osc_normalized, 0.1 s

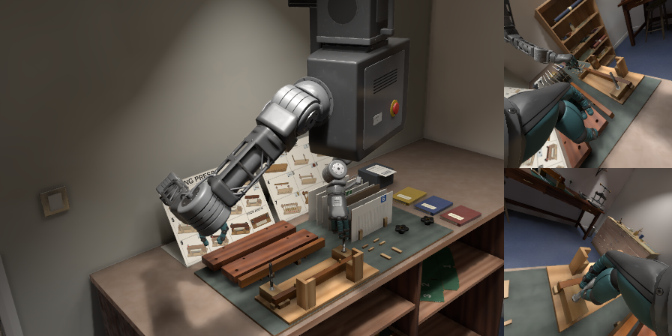R 98 -121 115, -10 4 -99, -49 87 9, 0, tips 14 39 124, 25 54 126, 6 48 124, -10 42 58. L 361 245 203, 0 0 -100, 59 81 0, 27, tips 15 -25 125, 24 -67 125, 6 -68 125, -10 -40 66. Base. Camera -661 1316 1059, 57 -72 -39, -80 -60 -6

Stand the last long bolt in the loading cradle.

[0.000, 0.000, 0.000, 0.000, 0.000, 0.000, 1.00, 0.000, 0.000, 0.000, 0.000, 0.000, 0.000, 0.000, 0.000, 0.000, 0.000, 0.000, 0.000, 0.000, 0.000, 0.000, 0.000, 0.000, 0.000, 0.44, 0.000, 0.000, 0.000, 0.000, 0.000, 0.000, 0.000, 0.000, 0.000, 0.000, 0.000, 0.000, 0.000, 0.000, 0.000]
